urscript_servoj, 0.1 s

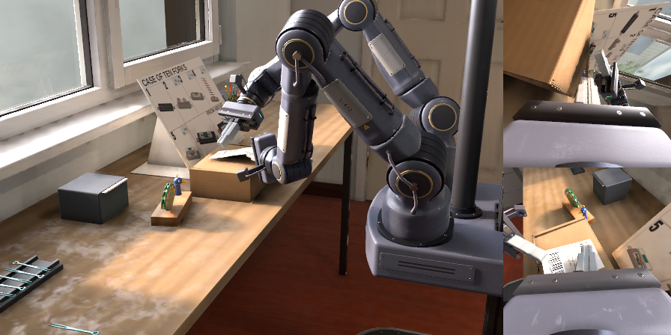R joints -21 42 -24 89 65 53 66, 572 -6 110, 23 79 -58, 96 -28 0, 0. L joints 2 38 3 131 136 59 91, 482 26 100, 69 -71 -14, 21 2 98, 0. Torso joints 355. Base. Camera -42 1397 553, 34 -89 -32, -94 -35 -1
servoj([-0.3692, 0.7408, -0.4102, 1.5471, 1.1344, 0.9271, 1.1571]) # right
rq_move(255) # right
servoj([0.0315, 0.6588, 0.0577, 2.2949, 2.3756, 1.0283, 1.5842]) # left
rq_move(255) # left
set_torso([0.355])
set_base([0.000, 0.000, 0.0000])

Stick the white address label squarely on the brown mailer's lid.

servoj([-0.3499, 0.7750, -0.3889, 1.5541, 1.1642, 0.9012, 1.1114]) # right
rq_move(254) # right
servoj([0.0313, 0.6579, 0.0578, 2.2946, 2.3743, 1.0268, 1.5852]) # left
set_base([0.000, 0.000, 0.0004])
